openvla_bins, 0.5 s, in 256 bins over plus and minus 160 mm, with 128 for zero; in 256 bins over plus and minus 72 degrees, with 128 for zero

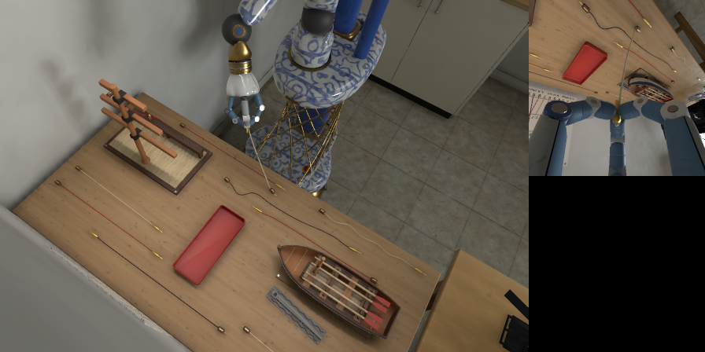R -49 -140 1037, 8 88 47, 91 13 -40, 3, tips 0 -10 133, 8 5 134, -7 5 133. Base. Camera 1152, 6 -47 -88

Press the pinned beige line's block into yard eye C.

75 95 141 128 128 128 22 128 129 127 127 127 126 129 127 126 128 128 128
